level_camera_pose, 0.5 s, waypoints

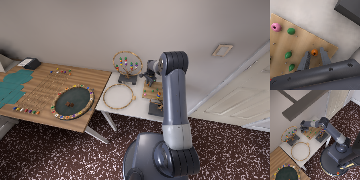R 129 688 570, 0 100 0, -56 0 83, 32. Base. Camera 714, 0 81 59, 100 0 0
R532672392500600500444500583032 B500500500

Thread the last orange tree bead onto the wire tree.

R532670393500600499444501583009
